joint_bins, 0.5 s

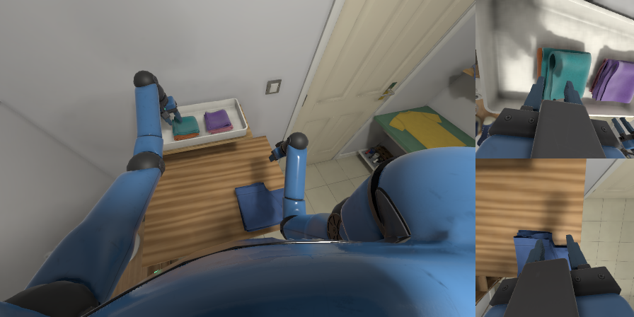R joints 20 5 116 10 -103 -27, 491 -326 1063, 34 6 -94, 18 -98 0, 45. L joints -5 56 57 8 -104 8, 738 131 1203, 14 -14 -98, 0 -99 15, 42. Torso joints 837. Base. Camera 98 -18 1749, 53 -14 -84, -26 -97 0

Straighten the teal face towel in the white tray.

128 128 128 128 128 128 123 117 136 100 97 137 126 115 128 128 128 128
